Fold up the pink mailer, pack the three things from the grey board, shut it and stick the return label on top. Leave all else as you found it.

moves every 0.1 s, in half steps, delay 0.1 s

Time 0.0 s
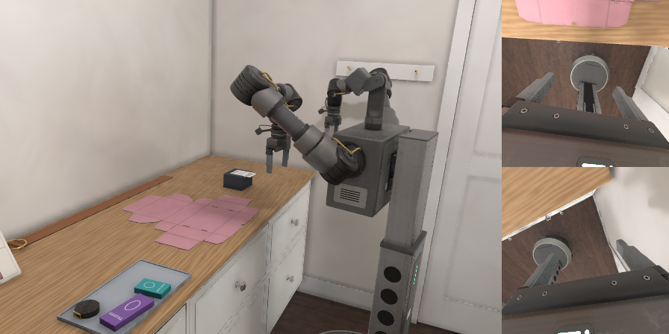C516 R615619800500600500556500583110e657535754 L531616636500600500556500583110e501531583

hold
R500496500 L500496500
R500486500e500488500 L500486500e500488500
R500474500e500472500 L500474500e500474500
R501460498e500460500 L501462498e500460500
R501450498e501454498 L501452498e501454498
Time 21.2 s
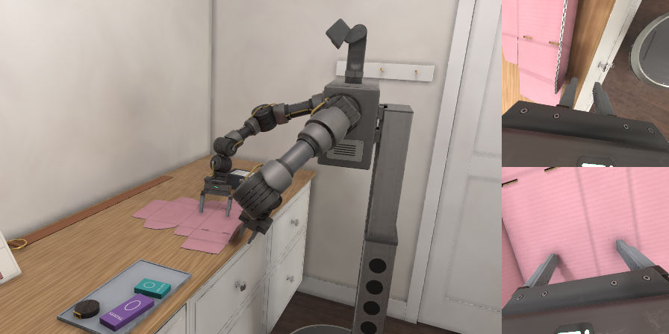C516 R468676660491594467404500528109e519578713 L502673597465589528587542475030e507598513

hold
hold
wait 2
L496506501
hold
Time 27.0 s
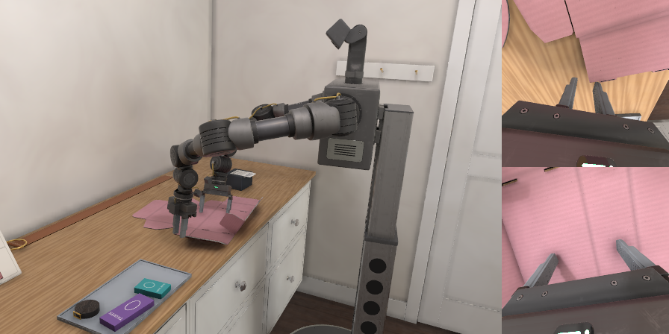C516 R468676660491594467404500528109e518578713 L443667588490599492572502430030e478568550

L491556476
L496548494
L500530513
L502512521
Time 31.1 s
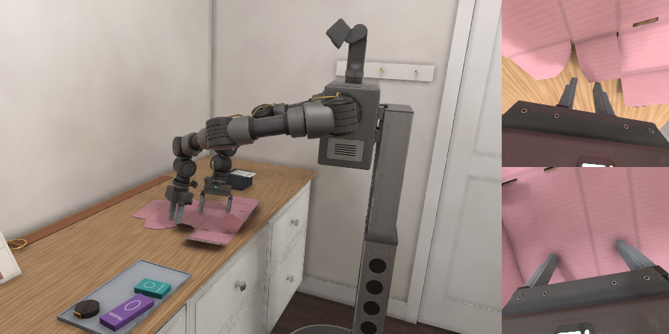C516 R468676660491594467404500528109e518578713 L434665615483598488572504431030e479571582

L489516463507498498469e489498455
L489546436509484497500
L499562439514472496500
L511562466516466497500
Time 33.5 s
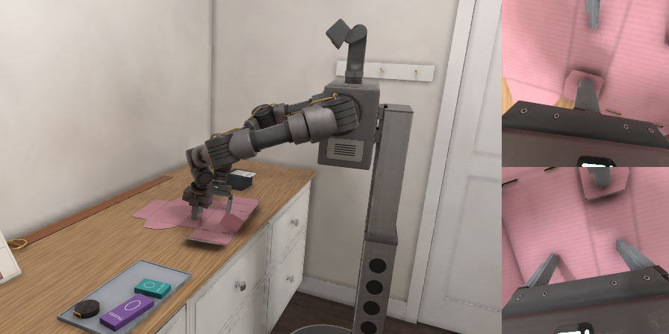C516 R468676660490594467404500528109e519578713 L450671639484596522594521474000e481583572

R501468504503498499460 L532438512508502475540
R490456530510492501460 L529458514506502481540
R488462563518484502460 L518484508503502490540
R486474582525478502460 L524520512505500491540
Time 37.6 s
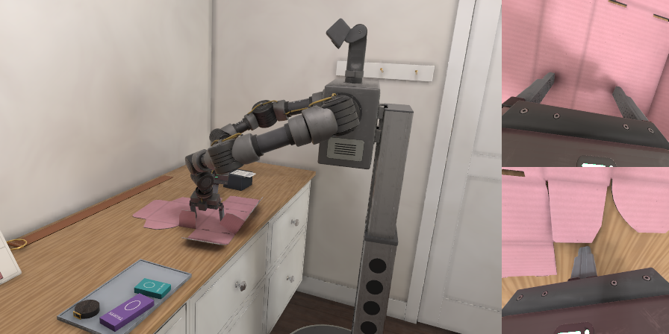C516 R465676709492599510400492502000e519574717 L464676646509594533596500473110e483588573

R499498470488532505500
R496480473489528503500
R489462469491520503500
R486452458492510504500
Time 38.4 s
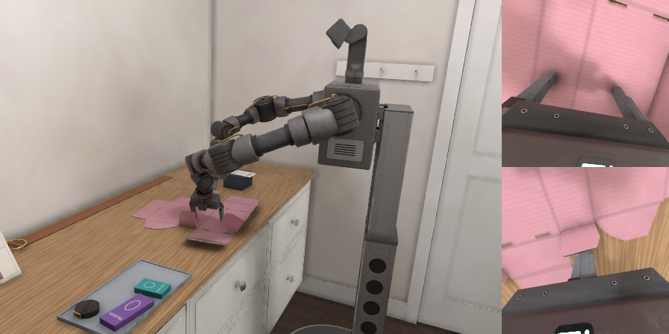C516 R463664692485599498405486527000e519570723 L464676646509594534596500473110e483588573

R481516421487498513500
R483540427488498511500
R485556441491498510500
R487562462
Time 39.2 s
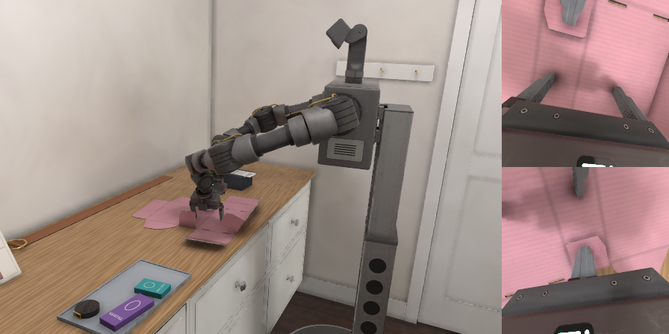C516 R459674673476596490406479527000e519580713 L464676646509594533596500473110e483588573

R511456531501500498530
R537470548503500497500e514470568
R558486563504500495500e523478579 L499512497497500501470
R568494568504500495500e532484584 L501482498
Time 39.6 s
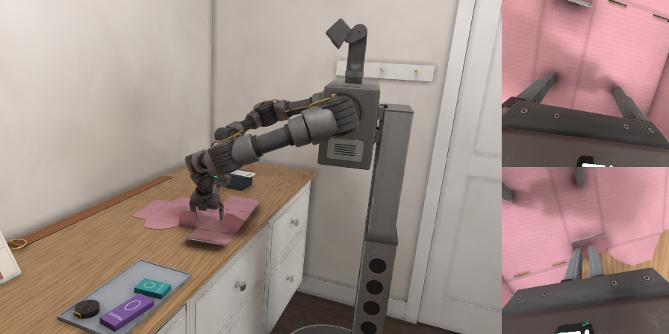C516 R465667679476597491406479526020e520575722 L464676646509594534596500473110e483588573

R568492568504502495500 L514470494
R573488566504502495500 L537476489
R576486564504500495500 L559498479
R579488563506500496500 L561506480e506512462
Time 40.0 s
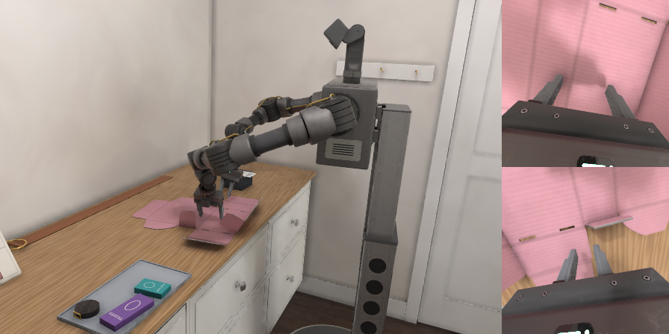C516 R479665693479598493405482527030e528572739 L469673645509594532596500473080e482587569

R580496553504500499500 L549508486
R586506534502500507500 L537508491
R593514511500500513500e551516550 L523510495
R597518491501498517500 L509514497
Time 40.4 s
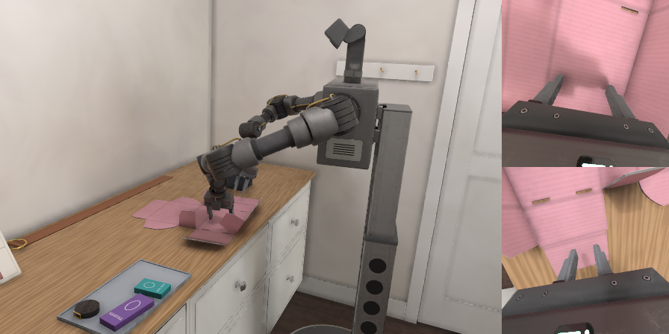C516 R496664702477597496406479526030e538571753 L478674642509594533596500473080e484589562

R597518481500498519500 L503518499
R595520478500498519500 L501518498
R595522478500498519500 L500514500
R595524478500498521500 L500518500
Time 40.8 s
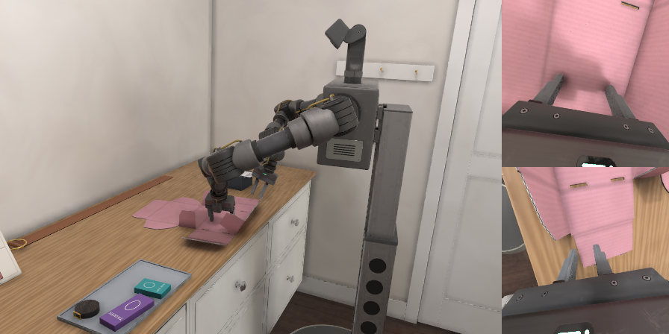C516 R516668699464593496409466525030e548578760 L479676642509594533596500473079e484591562

R576522466498498518500e558564508 L500522500
R545520445500500515500
R510516430
R485512430
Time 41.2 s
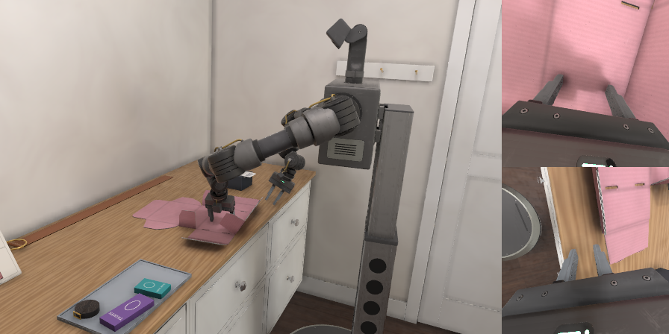C516 R530672690453588496414455525030e557591761 L479676642509594533596500473079e484591562

R475504452
R483502480500500500500
hold
R498504506500500500500
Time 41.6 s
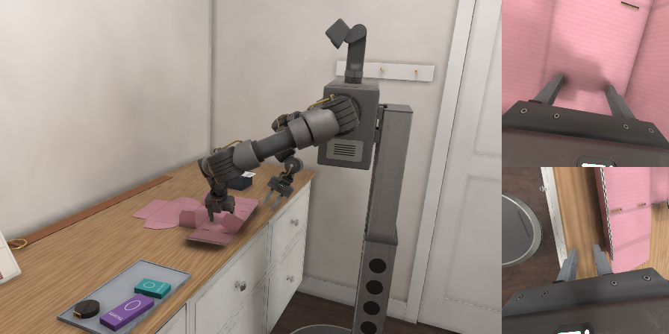C516 R527672681452588495414455525030e545595748 L479676642509594533596500473079e484591562

hold
hold
hold
hold
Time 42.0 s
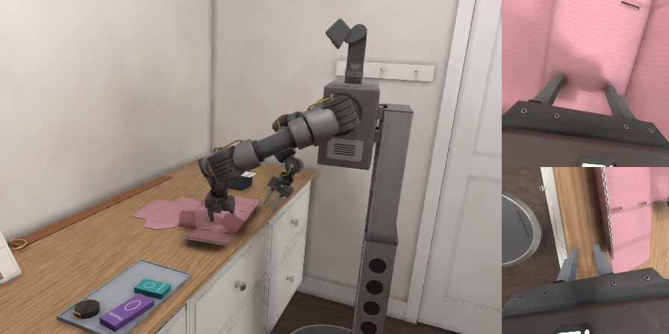C516 R527673682452588495414455525030e546595748 L479676642509594533596500473079e484591562

R495502503
hold
hold
R496502501
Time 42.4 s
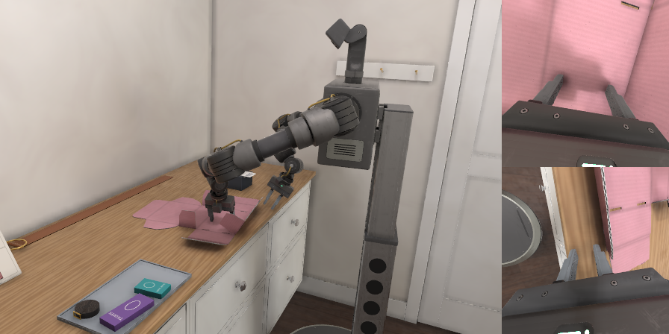C516 R527673682452588495414455524030e546595749 L479676642509594533596500473079e484591562

hold
hold
R469502511
R440500516500500500503
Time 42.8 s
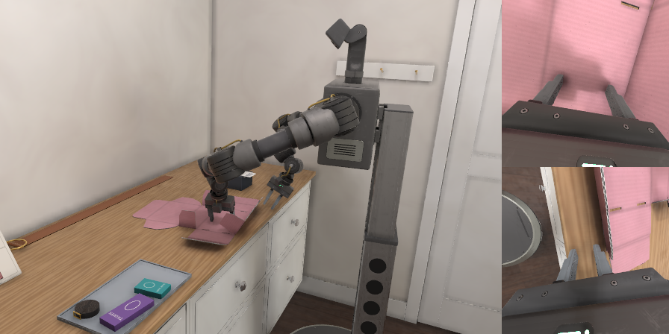C516 R527673682452588495414455524030e546595749 L479676642509594533596500473079e484591562

R424490509
R428482488500498500517e455468475
R441482462
R454488445500500500504
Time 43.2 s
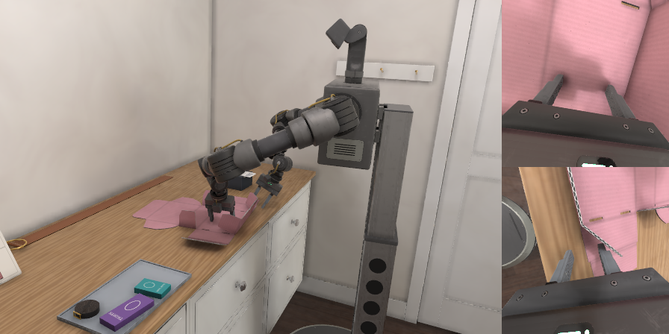C516 R513671682452588495414455524047e543590749 L479676642509594533596500473079e484591562

R468494437
R475498435500500500480
R486504439
R494510446500500500460e472510436
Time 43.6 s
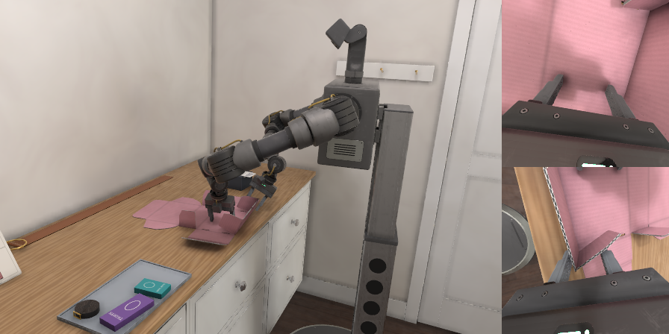C516 R507669669452588495414454524046e533590735 L479676642509594533596500473079e484591562

R505512459
R510512470
R503508484
R500506494
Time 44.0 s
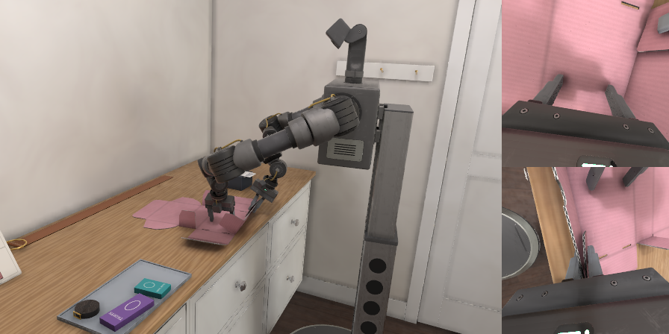C516 R508671661452587496415454524011e529592725 L479676641509594533596500473079e484591563

hold
R501506496499500497497
hold
hold
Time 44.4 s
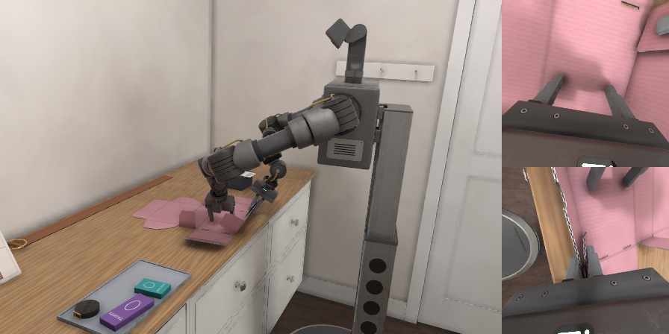C516 R508671661451587496415453525010e528593724 L479676641509594533596500473079e484591562

R501498498499498496523
R497486501e488480498
R502468513498498493540e477448507
R509452537497498489537e475420532
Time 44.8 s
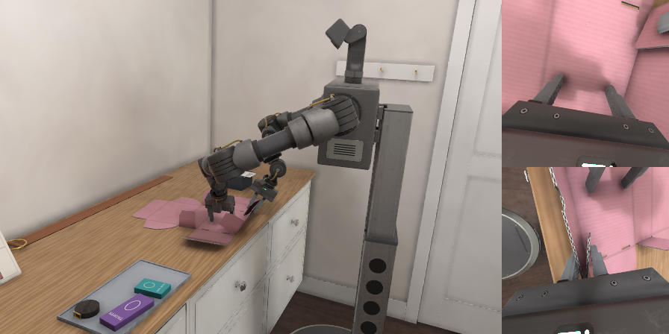C516 R508670661452588496415454525021e527592723 L479676641509594533596500473080e484591562

R523442547495500477532e479398546
R537436543491500468500e488392551
R522444543496502467540e497408549
R482468551505504472540e503432537
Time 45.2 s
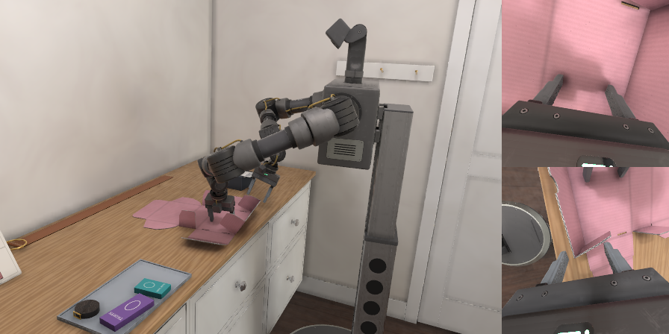C516 R514657669466594492408469526074e523573730 L479676641509594533596500473080e484591562

R444488562516504476529e500456519
R426496567519504479500e495460503
R420504560514504481500e492466491
R413516548507502485500e494478494
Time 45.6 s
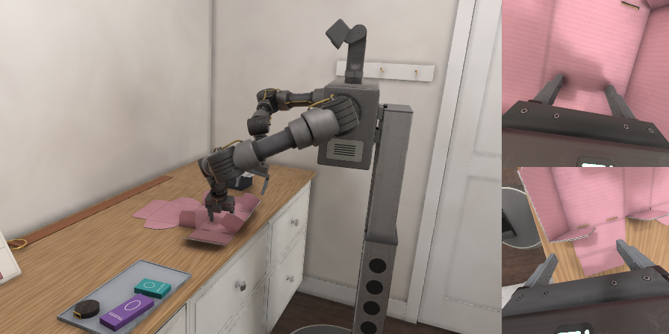C516 R504654681482598502405482526110e523562735 L479676641509594533596500473080e484591562

R410526538500502487500
R408530531497500489500
R407532527497500489500
R405532526497500489500
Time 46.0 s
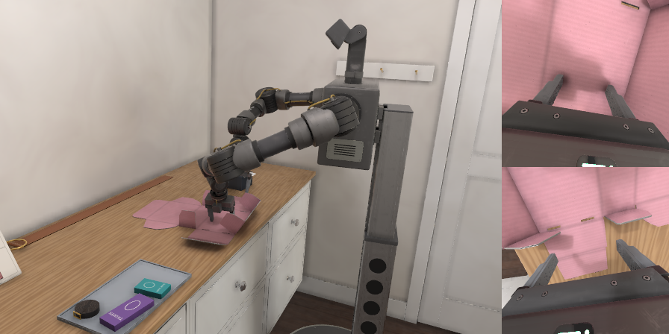C516 R486659689491600503404491527110e522561732 L479676641509594533596500473080e484591562

R408532519497500489500
R413530508497500491500
R428526489498500493500
R454516466
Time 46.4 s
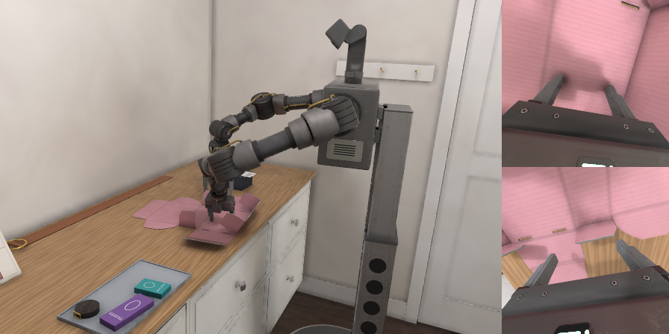C516 R468664692500600500404500527110e517566718 L479676641509594533596500473080e484591562

R479508455
R493504470
hold
hold
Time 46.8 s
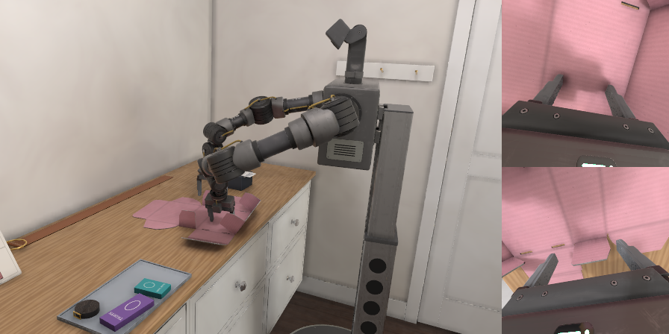C516 R464665685500600500404500527110e514569705 L479676641509594533596500473080e484591562

hold
hold
R509500499
R520494498
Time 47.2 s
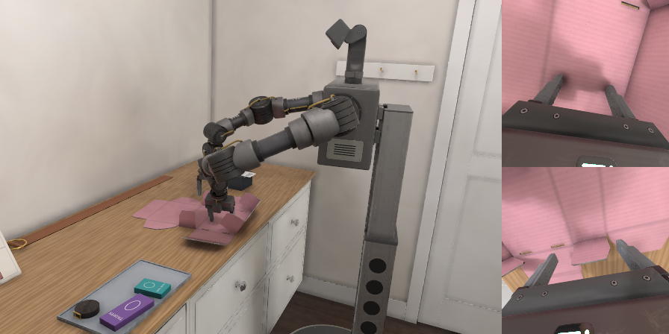C516 R464665685500600500404500527110e514569705 L479676641509594533596500473080e484591562

R528482497
R532470493499500497500e504470539
R539464489495500488500e499466523
R548466488494500479500e497474510
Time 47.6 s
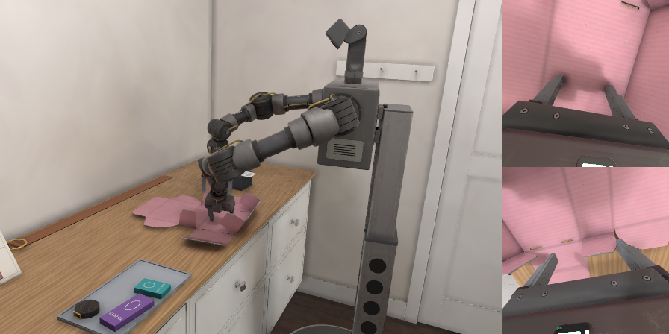C516 R470660684500600500404500527110e515565713 L479676641509594533596500473080e484591562

R554472484493500477500
R560480484494500479500e503484516
R560494484e503486518
R557506487500500494500e507494523
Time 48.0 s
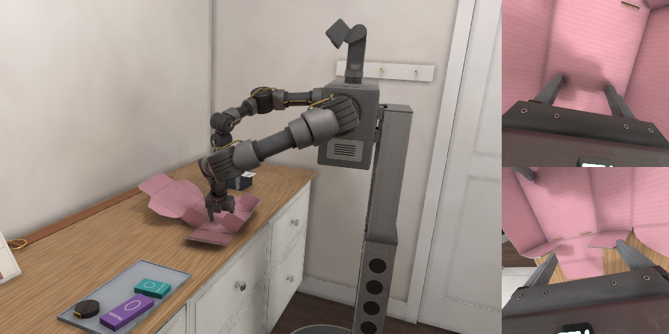C516 R478654681509600497404510527110e516559716 L479676641509594533596500473080e484591562

R550516489501500503500e510502528
R543524491501500509500
R534526492503500509500
R528526492502500507478
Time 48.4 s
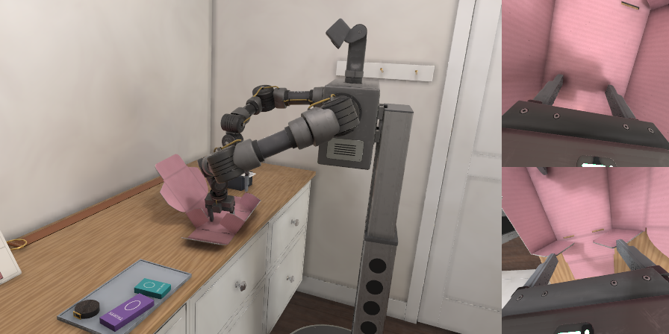C516 R489654678502600499404503528110e518557723 L479676641509594533596500473080e484591563

R511524497
R497528503501498498460
R492532506501498498460
R494536504499500497460
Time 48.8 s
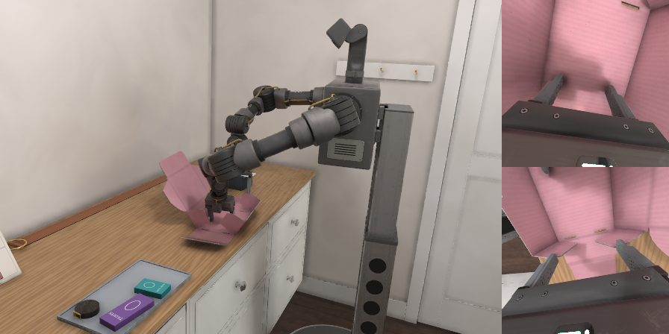C516 R490655678498600500404499527109e518558724 L479676641509594533596500473080e484591563

R497540503
R500544500498500493460
R496544492500500494460
R494542486500500494460
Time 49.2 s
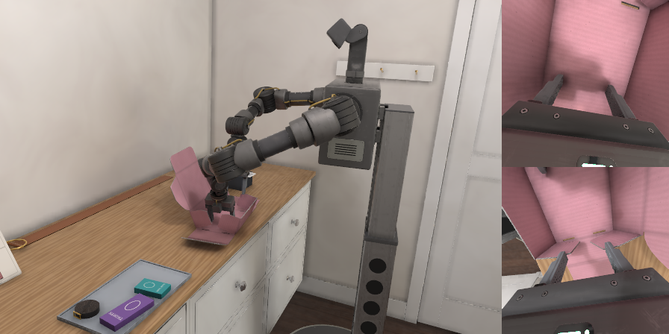C516 R490656678497600500404497527070e518560724 L479676641509594533596500473080e484591563

R493536483498500493474
R492530485497500495478
R493524489
hold
